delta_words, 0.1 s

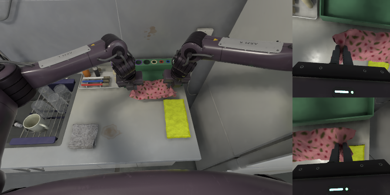R 123 547 444, -8 96 27, 100 7 5, 9. L -62 548 430, 8 96 28, 99 -10 5, 8. Base. Camera 659, 0 83 56, 100 0 0

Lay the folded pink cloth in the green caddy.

R away 2 tipaway 0 close 1 L away 2 tipaway 0 close 1 B500500500
